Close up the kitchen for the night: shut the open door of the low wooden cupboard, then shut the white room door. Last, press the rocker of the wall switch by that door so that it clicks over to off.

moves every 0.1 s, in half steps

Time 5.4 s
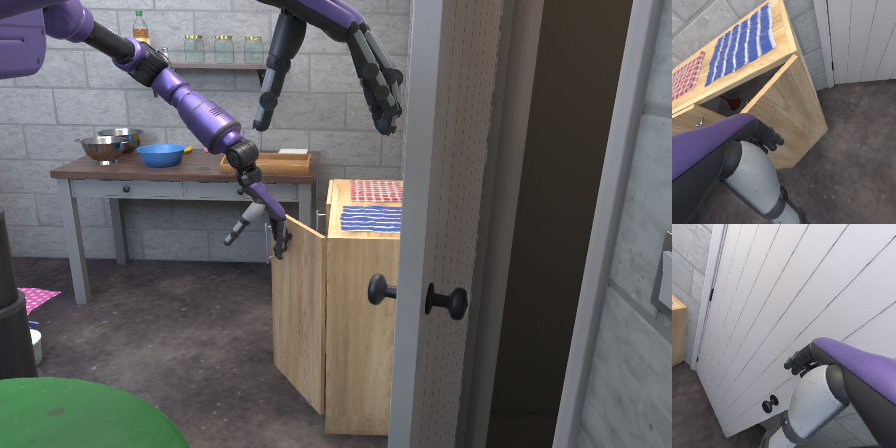C519 R496532472500600500600500507168t526482716i537682718m507683719r478684713l451681680e405491364 L432677697464593490414463466168t526519716i537318718m507317719r478316713l451319680e333523728

L552502565502516488500
L557502562502516488500
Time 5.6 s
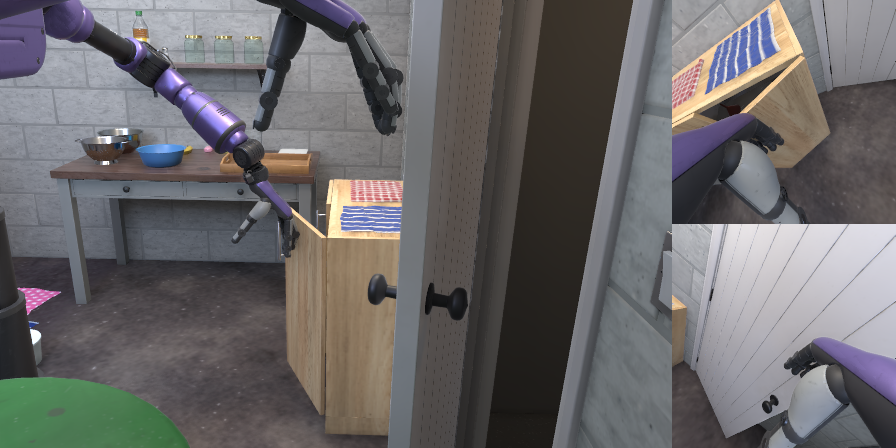C519 R496532472500600500600500507168t526482716i537682718m507683719r478684713l451681680e405491364 L438678704466594492410465472168t526519716i537318718m507317719r478316713l451319680e334523728

L558500554502514488500e547518475
L558500546504514488500e551518472
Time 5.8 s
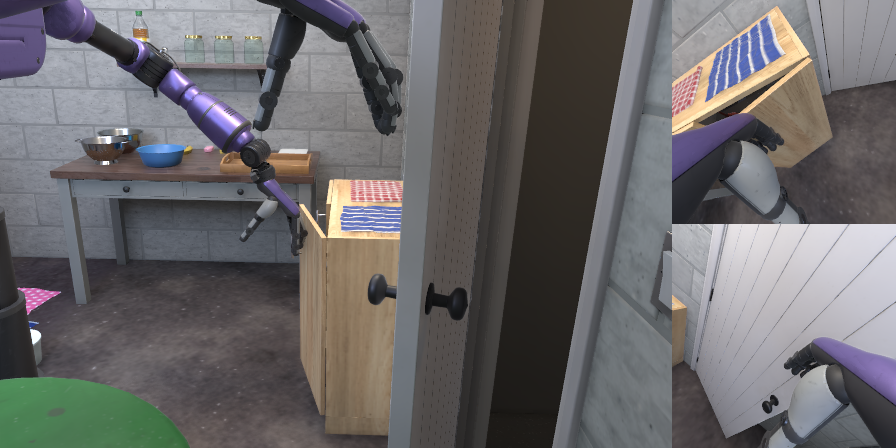C519 R496532472500600500600500507168t526482716i537682718m507683719r478684713l451681680e405491364 L445678710468594493408467478168t526519716i537318718m507317719r478316713l451319680e337523727

L555500539504514488500
L548500530504512488500
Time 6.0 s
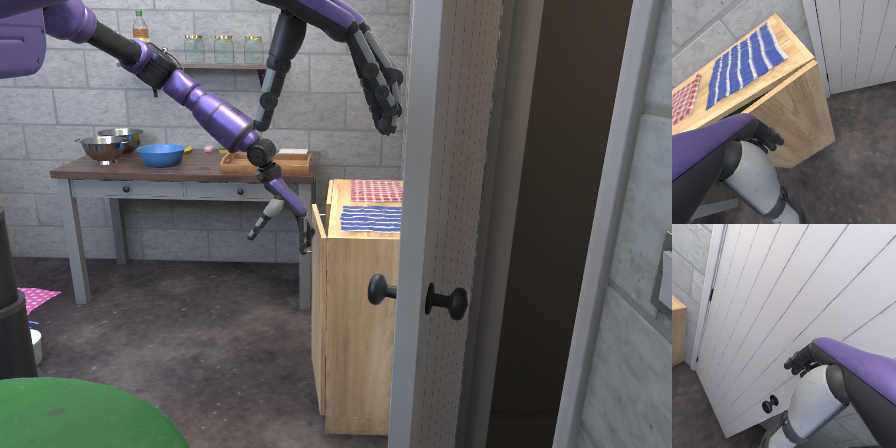C519 R496532472500600500600500507168t526482716i537682718m507683719r478684713l451681680e405491364 L451679714470595494406469484168t526519716i537318718m507317719r478316713l451319680e341524725

L542500527504510490500
L537500520501510492500
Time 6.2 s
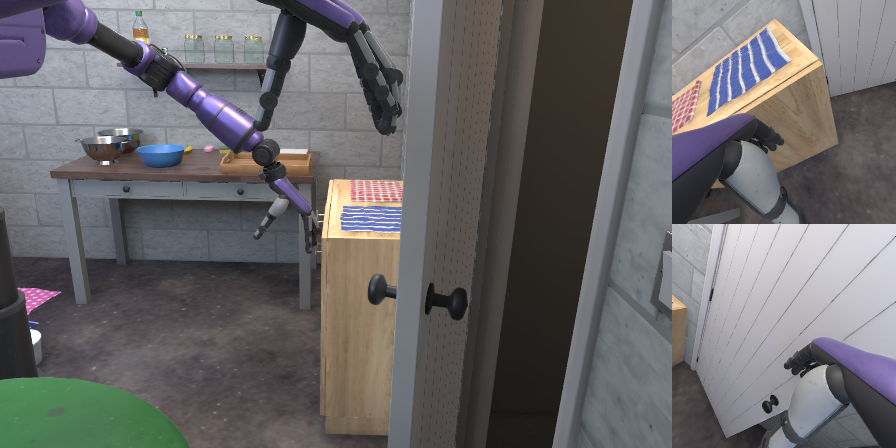C519 R496532472500600500600500507168t526482716i537682718m507683719r478684713l451681680e405491364 L456679717471596495405471488168t526519716i537318718m507317719r478316713l451319680e343526723

L530500513501508492500
L523500510503504492500
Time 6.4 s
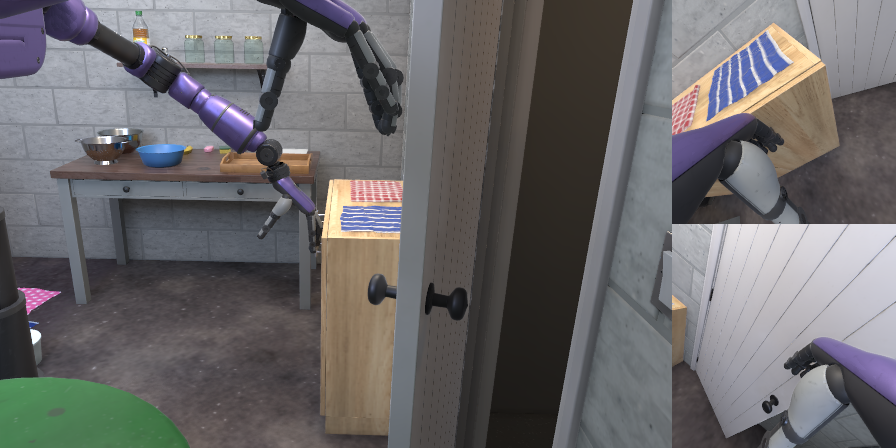C519 R496532472500600500600500507168t526482716i537682718m507683719r478684713l451681680e405491364 L459679718473596496404473491168t526519716i537318718m507322721r478316713l451319680e345527721

L514500504503502494500
Lm499493498
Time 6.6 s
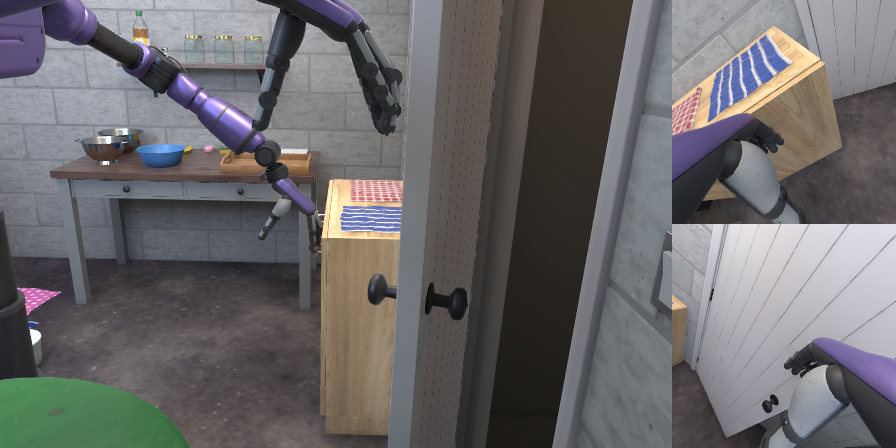C519 R495532472500600500600500507168t526482716i537682718m507683719r478684713l451681680e405491364 L459680719475597497403475492168t526519716i537318718m508324721r478316713l451319680e345528721

L511494498m499491497
Lm498489497
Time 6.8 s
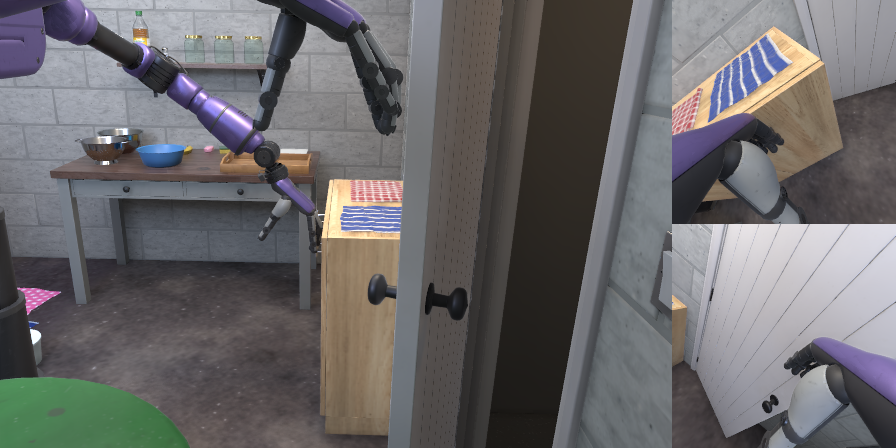C519 R496532472500600500600500507168t526482716i537682718m507683719r478684713l451681680e405491364 L459680719476597498403476492168t526519716i537318718m508324721r478316713l451319680e344527722

R500500498 L507492497m498488497
R511500496500502498500 L492490499m498487496
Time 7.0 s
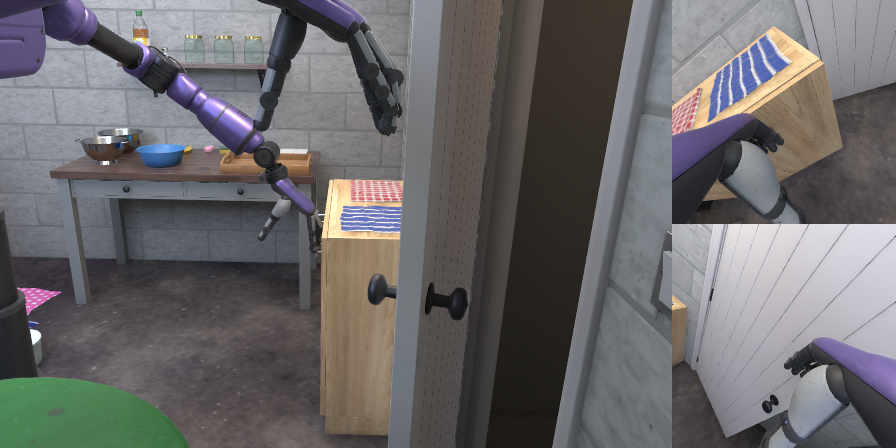C519 R496532472500600500600500507168t526481716i537682718m507683719r478684713l451681680e405491364 L459680719475597498403475492168t526519716i537318718m507319720r478316713l451319680e344527722

R524504490 L476488500m499488496
R530504487501502496500 L456488499
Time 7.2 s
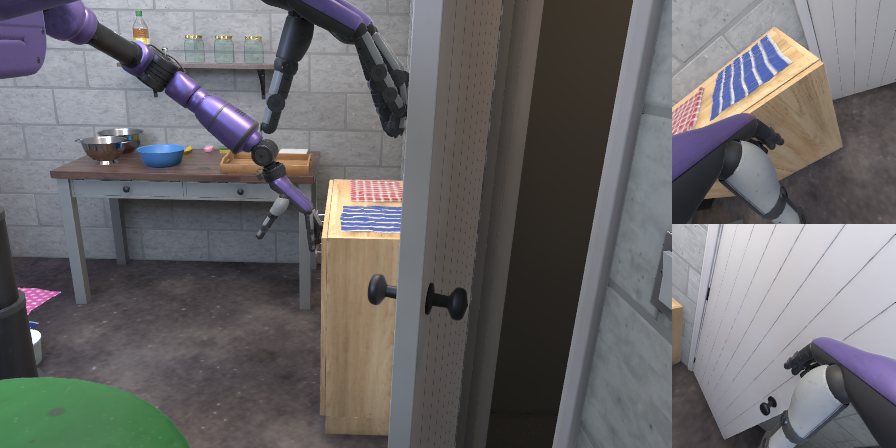C519 R500533471500600499600500506168t526481716i537682718m507683719r478684713l451681680e405491364 L456679719476597498403476492168t526519716i537318718m506310717r478316713l451319680e342526723

R530504487501502496500 L439488498m501502501
R532504489501504494500 L435484500m501506502
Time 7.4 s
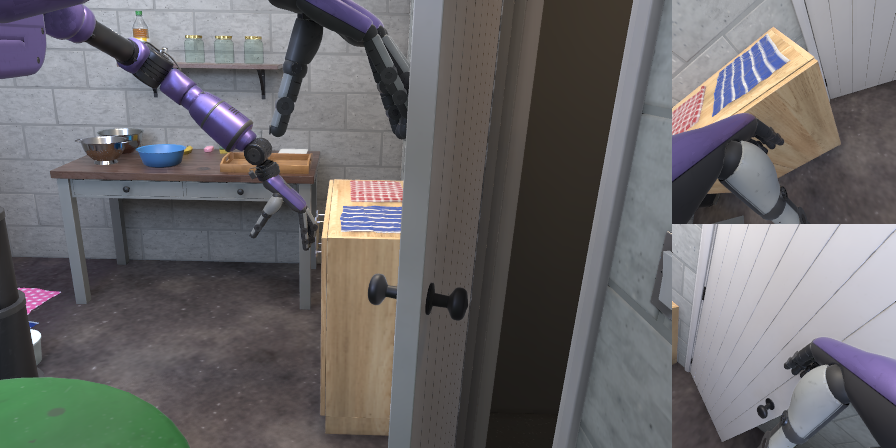C519 R504534469501600500600499505168t526481716i537682718m507683719r478684713l452679681e405491364 L450677719476597498403476491168t526518716i537318718m507312718r478316713l451319680e337524726

R538504488501504494500 L439480500m501506502e486484512
R551508484501504492500 L443476499m500504501
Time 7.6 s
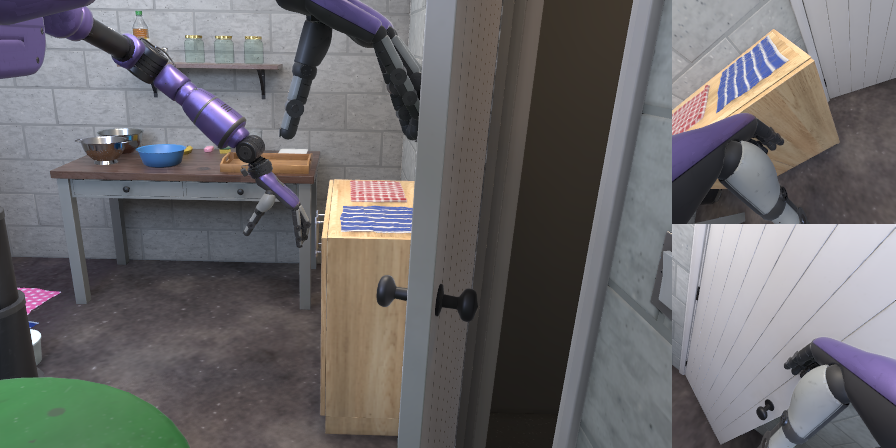C519 R508534468503600500600497503168t526481716i537682718m507683719r478684713l452679681e406492365 L444675720477597498403477491168t526519716i537318718m507316719r478316713l451319680e332520730

R562510480501504492500l499503498 L448472498
R564514480501504492500l498503498 L456472499
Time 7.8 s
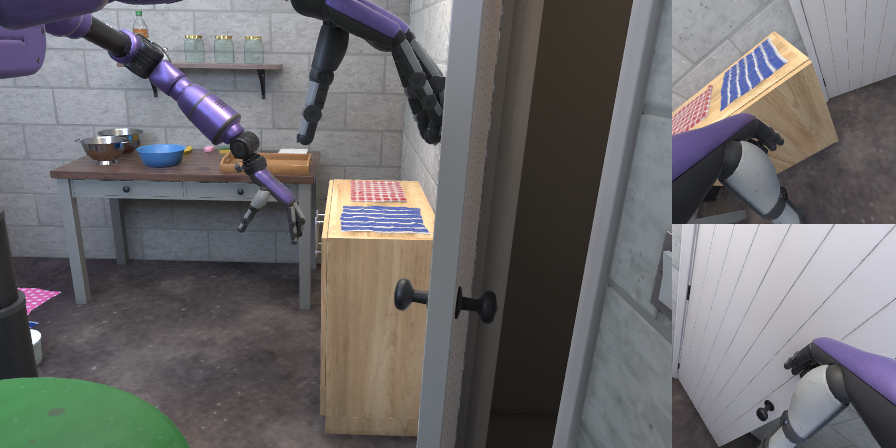C519 R516536466505600499600495502168t526482716i537682718m507683719r478684713l452679681e407492366 L439671719477597498403477491168t526519716i537318718m507317719r478316713l451319680e328516732

R568510482502504490500 L464478498
R567510484502506490500l499503499 L478488499
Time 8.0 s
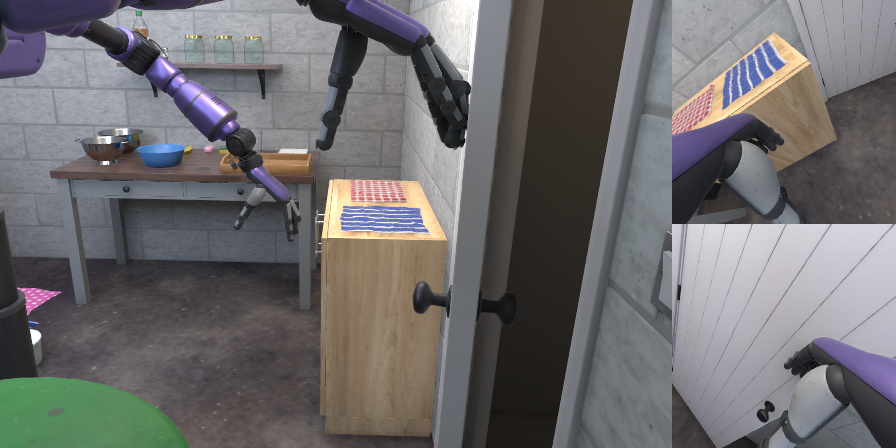C519 R524537464506600500600494501168t526482716i537682718m507683719r478684713l451678682e408493368 L436669720477597498403476492168t526519716i537318718m507317719r478316713l451319680e324513734

R569512485502506488500
R571514487500504488500
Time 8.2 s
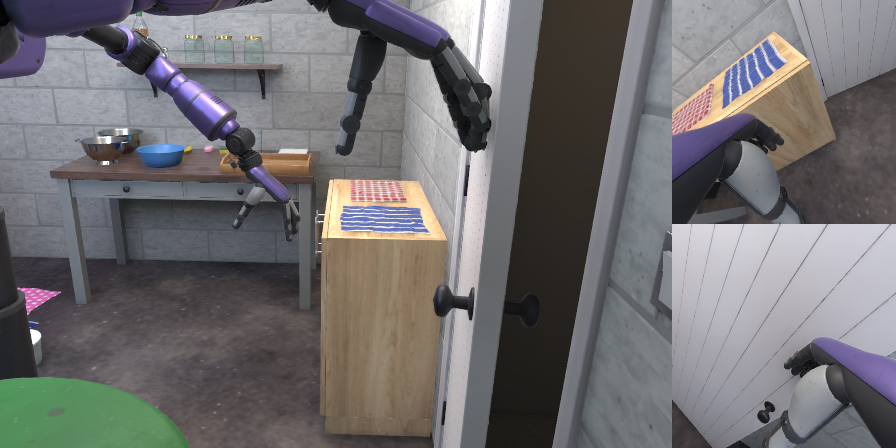C519 R532539462509600500600491499168t526481716i537682718m507682719r478684713l451681680e409493370 L436669720476597497403475492168t526519716i537318718m507317719r478316713l451319680e324513734

R571514487500504488500
R569510489500504488500m500501500
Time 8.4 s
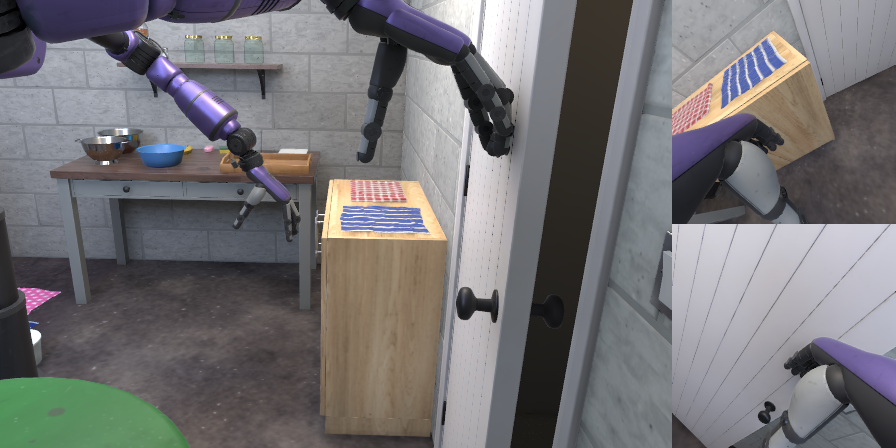C519 R540541461510599499599490498168t526481716i537682718m507682719r478684713l451681680e411494373 L436669719475597497404475492168t526519716i537318718m507317719r478316713l451319680e325513734

R564508492502502488500l500499501
R560508493502502488500
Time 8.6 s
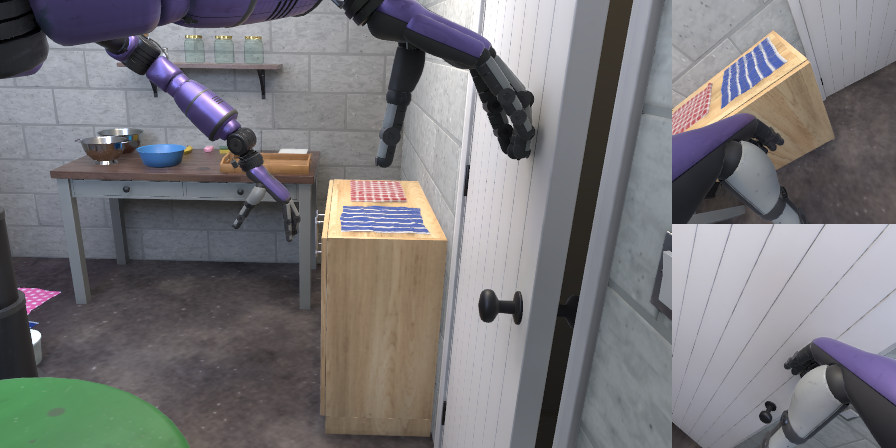C519 R547542460512599500599488498168t526481716i537682718m507683719r478684713l451681680e413494376 L436669719475597497404475492168t526519716i537318718m507317719r478316713l451319680e325513734

R556508493500502486500l500500501
R549508496
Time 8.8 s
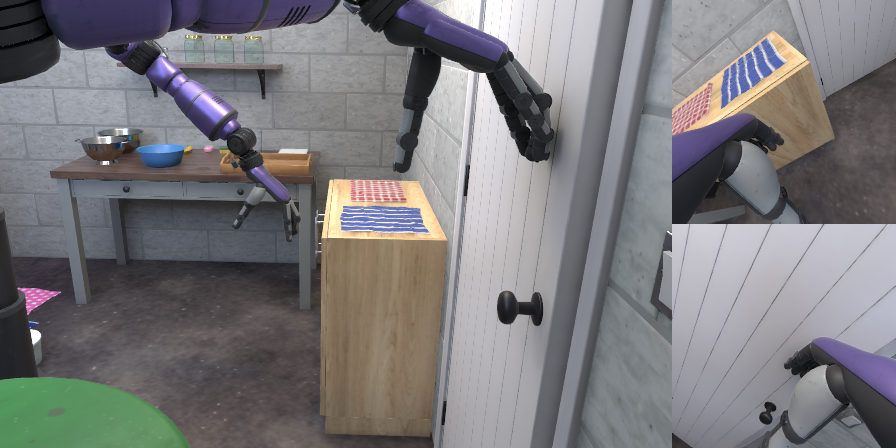C519 R554543459515599499599485498168t526482716i537682718m507683719r478684713l451681680e415494378 L436669719475597497404475492168t526519716i537318718m507317719r478316713l451319680e325513734

R543506497500502488500
R538504500
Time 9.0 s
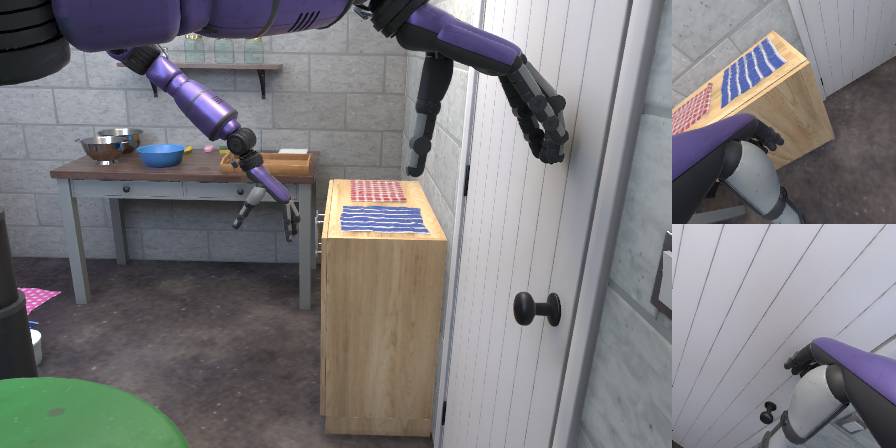C519 R559544459516599499599483497168t526481716i537682718m507683719r478684713l451681680e416495381 L436669719475597497404475492168t526519716i537318718m507317719r478316713l451319680e325513734

R533504499502500490500e521520544
R526502500
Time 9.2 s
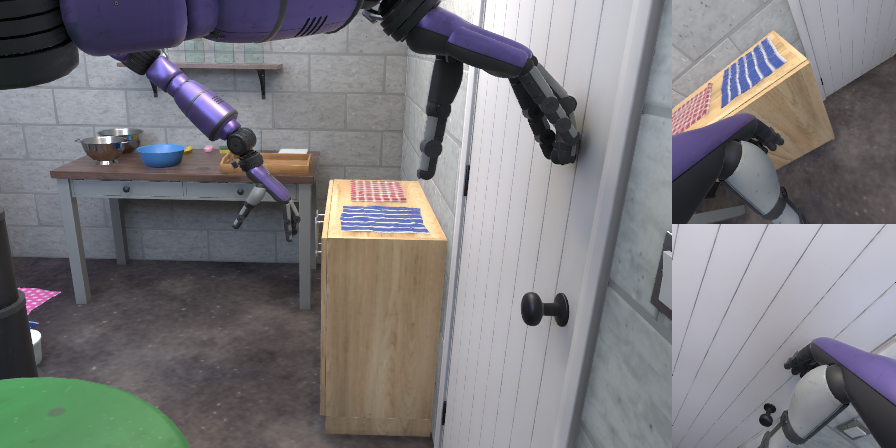C519 R563544459518598500598482498168t526481716i537682718m507680720r478684713l451681680e417495383 L436669719475597497404475492168t526519716i537318718m507317719r478316713l451319680e325513734

R520502499501500492500
R512502498
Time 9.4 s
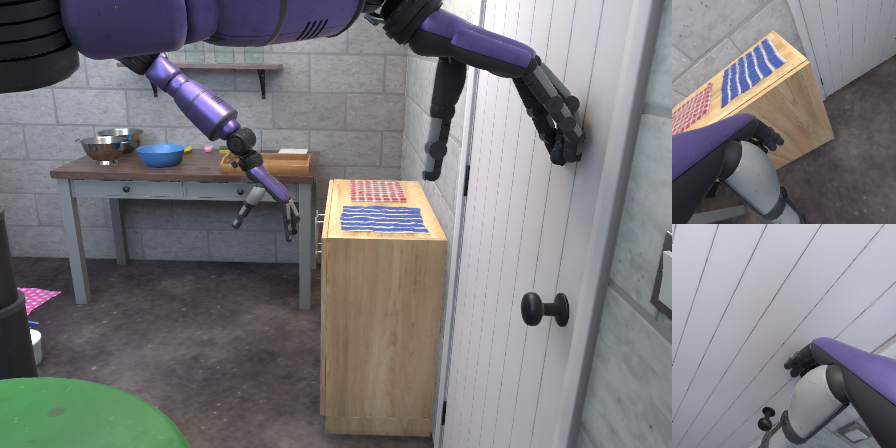C519 R565544459521598500598479497168t526481716i537682718m507673721r478684713l451681680e417496384 L435669719475597497404475492168t526519716i537318718m507317719r478316713l451319680e325513734

Rm500511498 L498500500
Rm500514497
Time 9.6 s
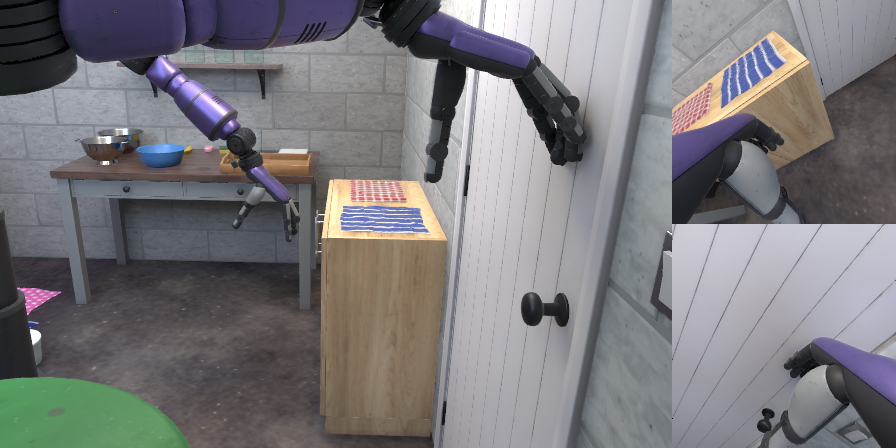C519 R565545459522598500598478497168t526481716i537681719m507673721r478684713l451681680e417497383 L435669719475597497404475492168t526519716i537318718m507317719r478316713l451319680e325513734

R504500499m500516497
R500500498m499518496
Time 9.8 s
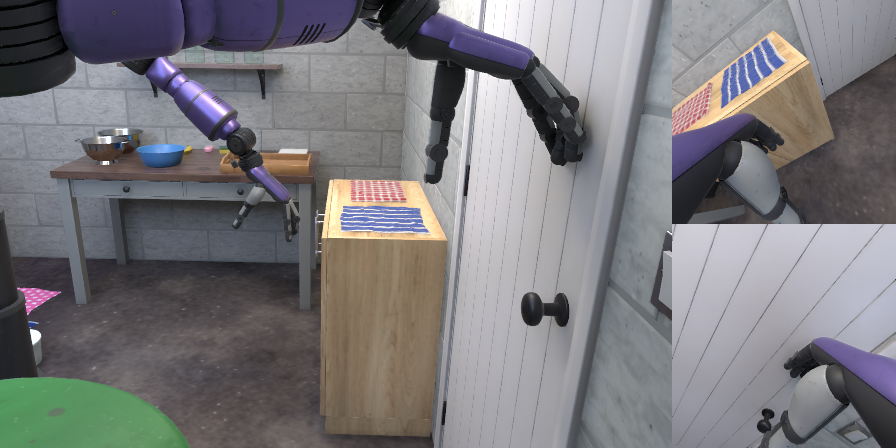C519 R565545459522598500597478497168t526481716i537682719m508673721r478684713l451681680e417497383 L435669719475597497404474492168t526519716i537318718m507317719r478316713l451319680e325513734

R484502487498498500500i500502499m499520496
R466504472496496497500i500501500m499520496
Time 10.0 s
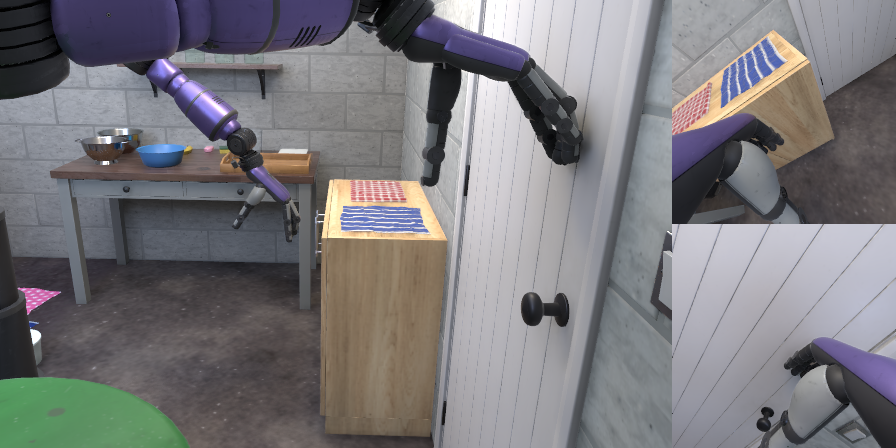C519 R563546457524597498597476498168t526481716i537682718m507685719r478684713l451681680e415498381 L436670720474597497404474492168t526519716i537318718m507317719r478316713l451319680e325513734

R450506445495494495500m499516496
R441512424495492495500m499502499
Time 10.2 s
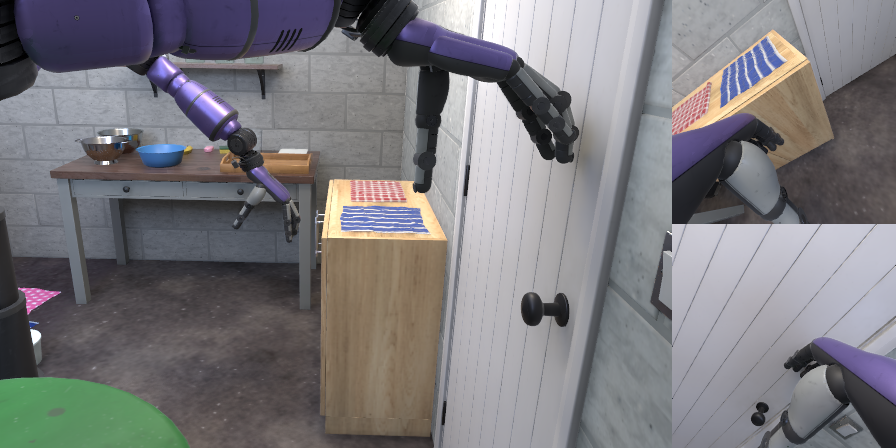C519 R558546450528596496596472501168t526481716i537683718m507695716r478684713l451681680e411499374 L436670719474597497404474492168t526519716i537318718m507317719r478316713l451319680e325513734

R444520406495492495500m500491502
R456522398495492495500m500489503
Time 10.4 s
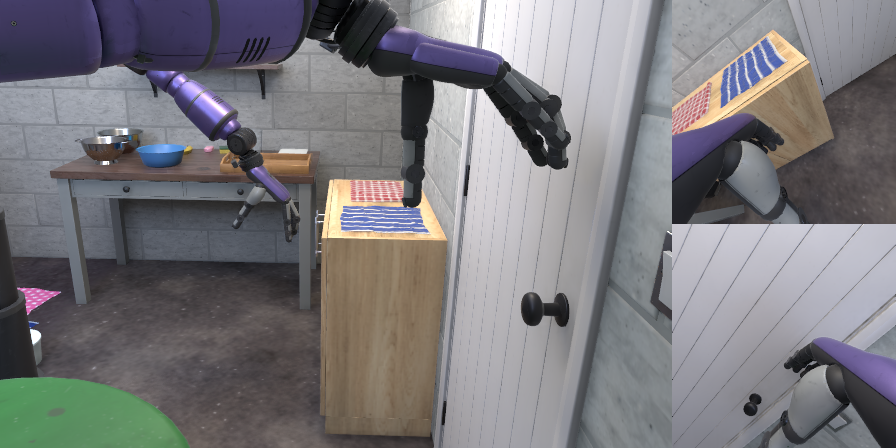C519 R552548440532595494595468504168t526481716i537683718m507689718r478684713l451681680e403500363 L436669719474597497404474492168t526519716i537318718m507317719r478316713l451319680e325513734

R466524395495492495500
R472522394493492495500m500497501
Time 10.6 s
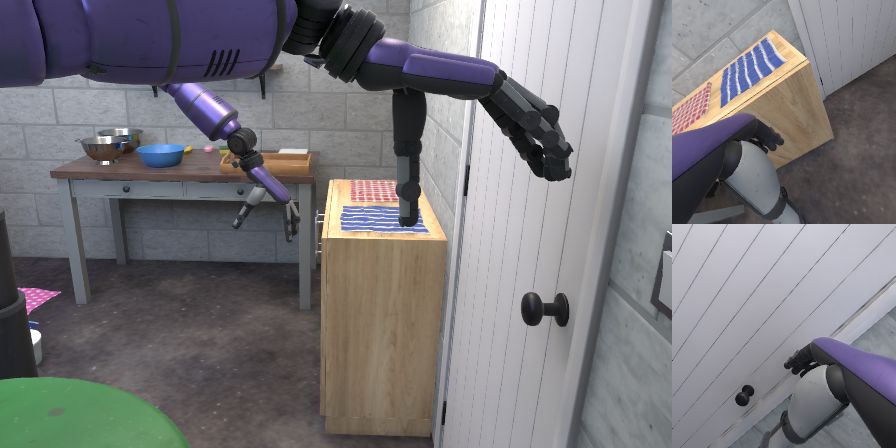C519 R550551429536593493593465509168t526481716i537683718m507684719r478684713l451681680e395501354 L436670719474597497404474492168t526519716i537318718m507317719r478316713l451319680e325513734

R477520391493494495500
R481520390493494493500
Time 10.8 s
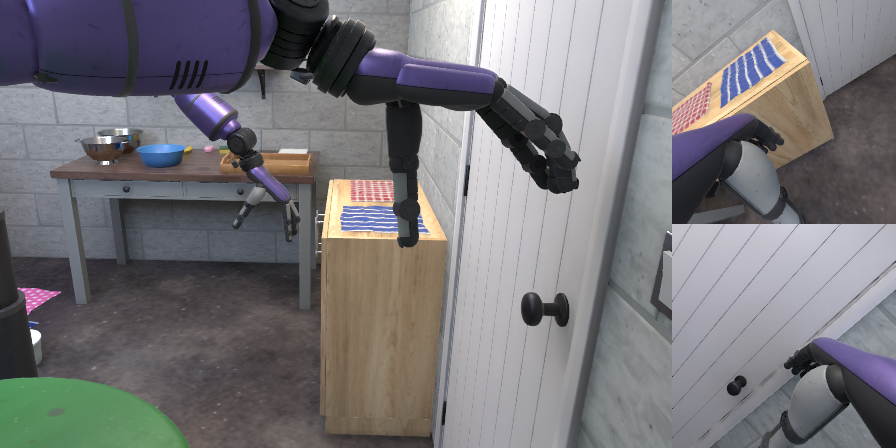C519 R548553417539592491592462512168t526481716i537683718m507684719r478684713l451681680e387501347 L436669719474597497404474492168t526519716i537318718m507317719r478316713l451319680e325513734

R485520390495494493500
R487520391493494491500
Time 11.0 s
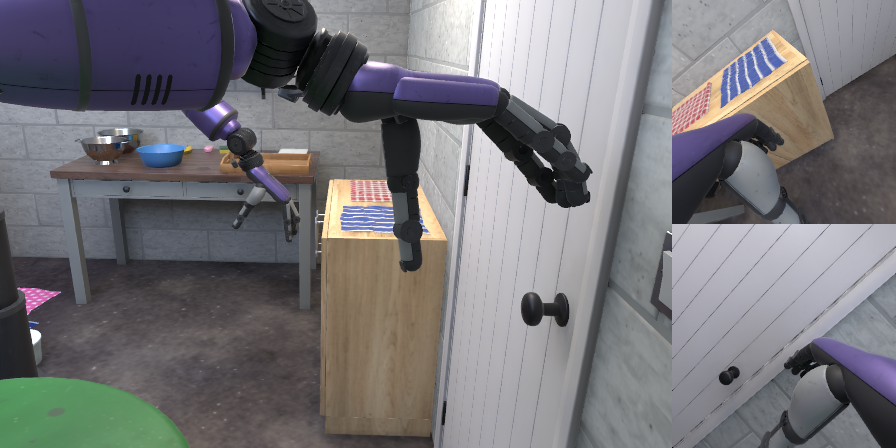C519 R547554408542590490590460515168t526481716i537683718m507684719r478684713l451681680e380500342 L436669719474597497404474492168t526519716i537318718m507317719r478316713l451319680e325513734

R489518389493496491500
R489518391493496491500
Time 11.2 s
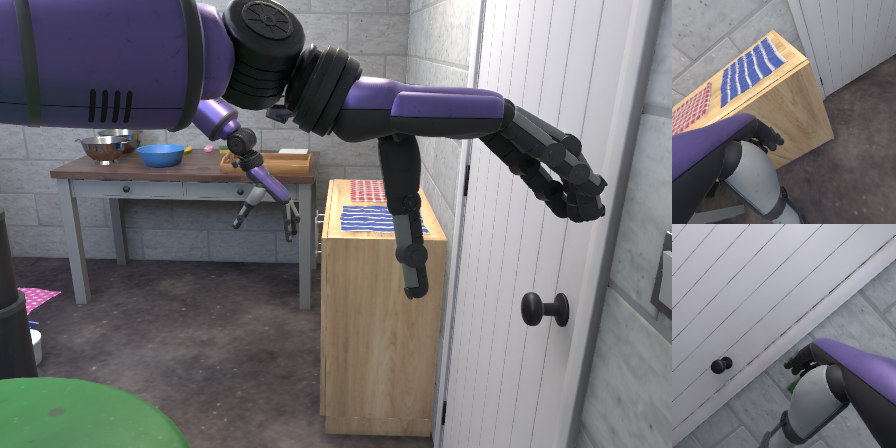C519 R546557393546588488588456520168t526481716i537683718m507684719r478684713l451681680e373499337 L436669719474597497404474492168t526519716i537318718m507317719r478316713l451319680e325513734

R495516390493496491500
R497518392493496491500
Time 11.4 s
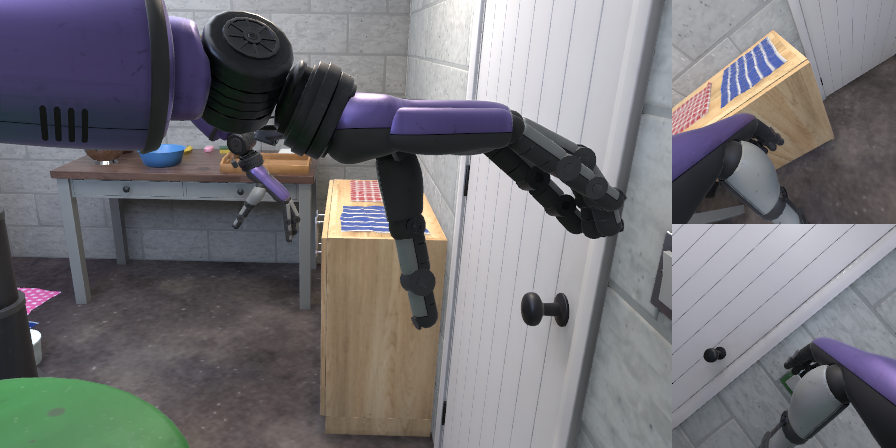C519 R547559381550586487586454523168t526481716i537683718m507684719r478684713l451681680e367498333 L436669719474597497404474492168t526519716i537318718m507317719r478316713l451319680e325513734

R501518393494496489500
R500516399494496489500
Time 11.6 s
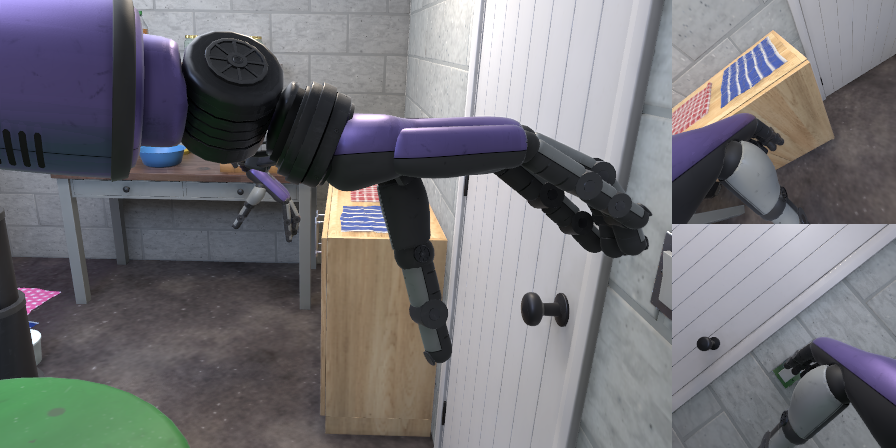C519 R547561370554583486583451527168t526481716i537683718m507684719r478684713l451681680e363498331 L436669719474597497404474492168t526519716i537318718m507317719r478316713l451319680e325513734

R501512417493496491500
R501508441
